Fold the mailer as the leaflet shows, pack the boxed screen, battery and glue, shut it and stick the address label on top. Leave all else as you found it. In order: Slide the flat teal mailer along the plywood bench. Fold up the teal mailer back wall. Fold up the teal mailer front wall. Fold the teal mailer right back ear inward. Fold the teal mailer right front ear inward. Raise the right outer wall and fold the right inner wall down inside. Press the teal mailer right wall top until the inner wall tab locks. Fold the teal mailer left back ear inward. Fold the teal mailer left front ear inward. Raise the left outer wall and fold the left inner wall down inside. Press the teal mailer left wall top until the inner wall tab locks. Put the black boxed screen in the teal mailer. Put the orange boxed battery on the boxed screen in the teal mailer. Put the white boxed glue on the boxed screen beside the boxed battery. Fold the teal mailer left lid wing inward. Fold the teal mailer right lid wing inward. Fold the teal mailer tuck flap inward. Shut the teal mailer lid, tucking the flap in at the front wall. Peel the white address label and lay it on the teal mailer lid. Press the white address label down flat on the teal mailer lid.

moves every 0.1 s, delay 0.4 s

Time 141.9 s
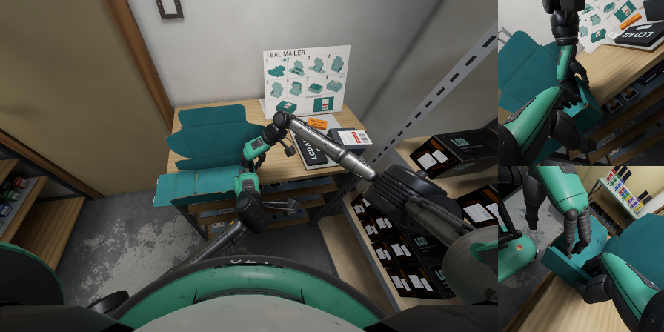C555 R506637344505600501403505475003t516543622i522562625m504561625r488560621l473559609e574576286 L502629317498597522511523403082t515502624i521404627m504404625r487404622l473407608e437604232 E500553

L503500500
L505500501
L505500501
L505500501
L505500501
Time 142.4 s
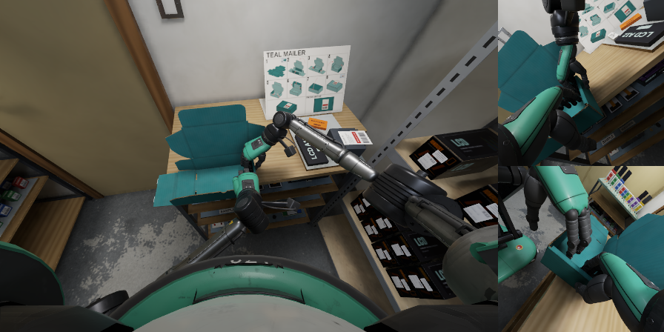C555 R506637344505600501403505475003t516543622i522562625m504561625r488560621l473559609e574576286 L502629318498597522511522403083t515502624i521404626m504404625r487404622l473406608e437604232 E500553

L505499501
L506499500i502500499
R500500500 L500500500
hold
L498500499i502499500
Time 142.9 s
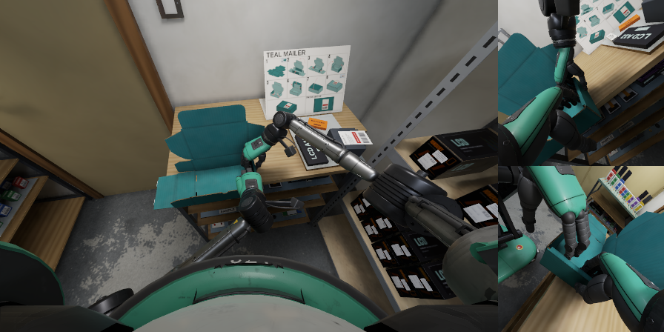C555 R506637344505600501403505475003t516543622i522562625m504561625r488560621l473559609e574576286 L505629318498597522511522403083t515502624i520404626m504404625r487404622l473406608e439604233 E500553

hold
Rt505526486i498483493
hold
Rt505525487
Rt504520491i500486495m501495498 L500496500
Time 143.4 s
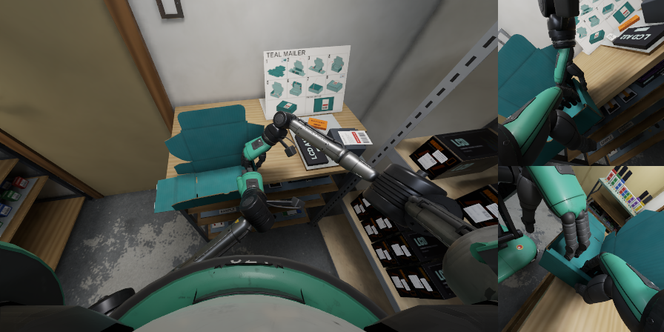C555 R506637344505600501403505475003t515542622i522561625m504561625r488561621l473560609e574576287 L505629318498597522511522403083t515502624i521405625m504404625r487404622l473406607e440604233 E500553

Rt504516493i500489496m501496498r500498499 L498491499e496499506
Rt503513495i500490497m500497499 L498488500e494499511
R500501500t503511495i500491497m500498499 L499489501500500501500e495499512
Rt502510496i500491497r500499500 L503492501i500500501e501499509
Rt502509496i500491497 L506496501i499500500e505500505
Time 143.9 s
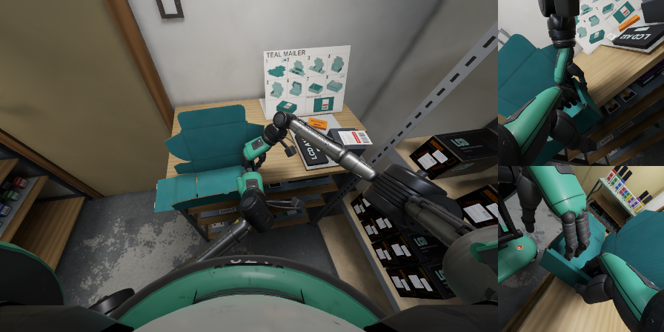C555 R506637344505600501403505474004t515542622i520561625m504561625r488561621l473560609e574576286 L505629318498598522511522403083t515502624i521404625m504404625r487404622l473406607e440604233 E500553

R500500500i500492497 L506502501e504500502
R500501500 L502507500
Rt502510497m500498500 L500510499
L499511499
Rt502509497 L499513499
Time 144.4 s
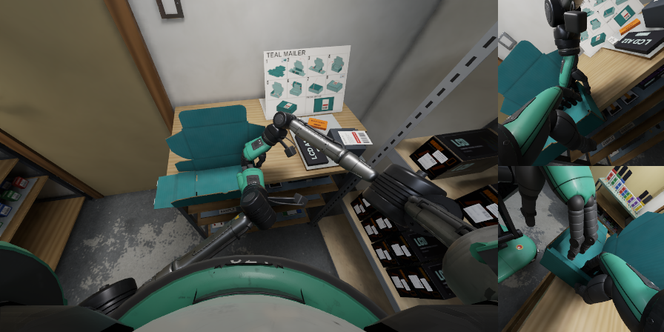C555 R506637344505600501403505475005t516542622i520562625m504562625r488561621l473559609e574576286 L505624318497597522511522403083t515502624i522404626m504404625r487404622l473406607e439604238 E500553

L499515500
R500500500 L498515501i501504501
Li501506502
Li501509503
L498512501i501510503
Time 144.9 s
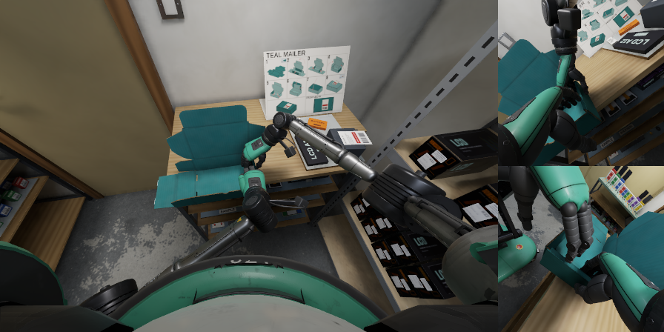C555 R506638344505600501403505475005t515541623i521562625m504562626r488561621l473559609e574576287 L507627319498597524511524404084t515502624i521402624m504404625r487404622l473406607e439604237 E500553

Li501511503
Li501512503
Rt503509497i500493498 Li501513503
Rt501504499i500497500m500499500 L498506501i501514502
Rt500499500i500501500m500501500r500501500 L498497501i501515502
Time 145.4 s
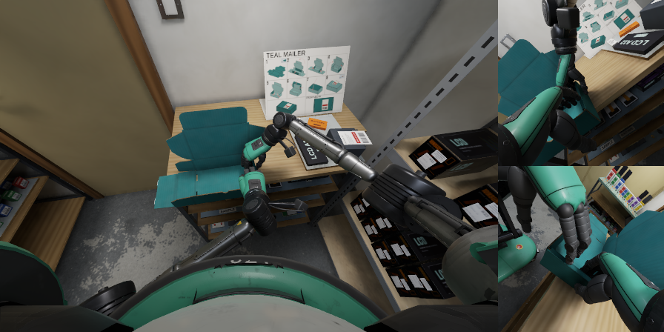C555 R506638344505600501403505475005t515541623i521562625m504562626r488561621l473559609e574576287 L507628319498596527511527404086t515502624i520398624m504404625r487404622l473406607e438604237 E500553

Rt500499500l500501500 L499489502i501515502
Rt500498500i500502500m500502500r500502500l500502500 L499482501
Rt500498500i500502500m500503500r500503500l500503500 L487479502495502500500i500504500
Rt500496500i500504500m500504500r500505500l500505500 L469481505492504499500i499493499e479497506
Rt500487501i500509500m500508500r500510501l500509500 L455485508489506499500i499490499
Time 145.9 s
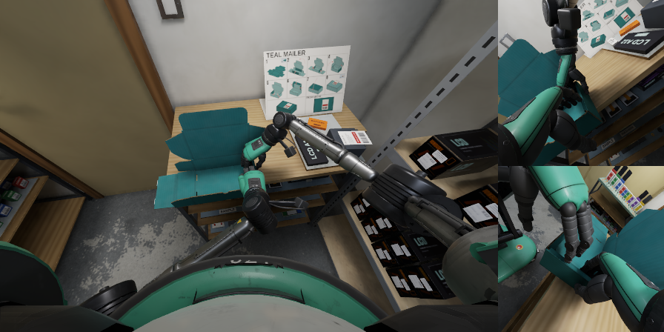C555 R506637344505600501403505475006t515541623i521563626m504562626r488561621l473559609e574576287 L506627319497597525511525404083t515502624i522404625m504404625r487404622l473406607e438604237 E500553

Rt500481501i500514500m500512499r500514501l500512501 L449488510489507499500
R499494499500501500500t500483501i500510500m500509499r500511501l500512500 L449491513491506500500i500496499
R499486498500503501500i500504499r500505500l499510500 L450495516495505500500
R499481497500504502500i500499500 L451498519497504500500
R499479496500504502500t500499500i500498500m500499500r500499500l500502500 L450499519498503500500
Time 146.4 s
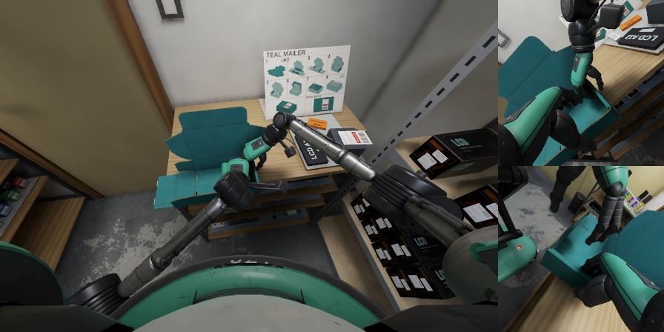C555 R506638344505600501403505475022t515532624i521570626m504569626r488569621l473567609e574576286 L493617320499599512504512401082t515502624i521407626m504404625r487404622l473406607e432603239 E500553

R497480495499503502500t500494500i500504500m500505500r500505500l500505500 L449499514501504500500
R495482495499503501500t500492500i500507500m500507500r500507500l501505500 L448500506504504499500
R486486492t500493500l500505500 L447500500505504499500
R477491489l500504500 L446499497506504499500
R465498486 L447502498506503500500
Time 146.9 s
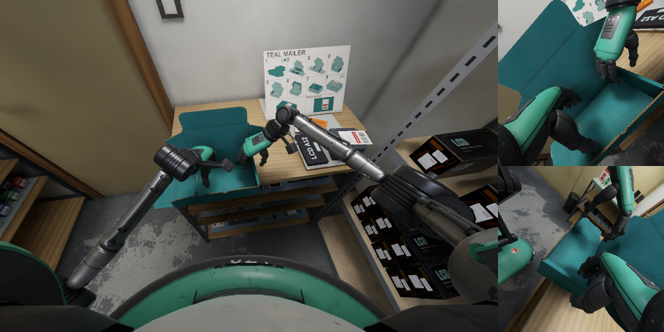C555 R505630343503600501402503480042t515518624i521576625m504576625r488577622l472578609e578576285 L469616328500600504495504400083t515502624i521404625m504404625r487404622l473406607e415597239 E500553

R455503484 L448508501504502500500
R459517485t500494500i500505500m500506500r500506500l500503500 L450513503
R472534489t500492500i500508500m500508500r500508500l501504500 L452516505
R486541495 L462525511
R495537500l500504499 L475536518
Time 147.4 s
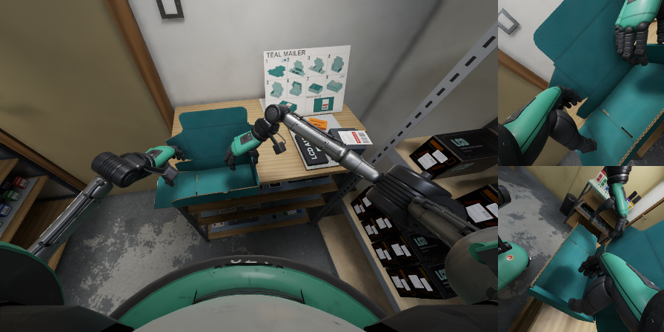C555 R493625337502600500402502482057t515511624i521583625m504583625r488583622l473586609e576576286 L438617329501599514487514402083t515502624i521404625m504404625r487404622l473406607e396584225 E500553

R500529503 L488530516
R500523503 L496514507
R500514502 L500502501
hold
Rm499502501
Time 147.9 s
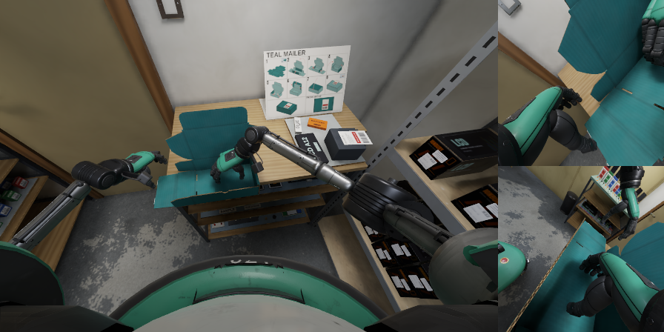C555 R482641333502600500402502482072t515503624i521591625m504591625r488591622l473590609e565581285 L419630335502599513487514402083t515502624i521404625m504404625r487404622l473406607e390578222 E500553

hold
Rm499503501
Ri499502500
Rm499504501
Ri499503500 L499501503
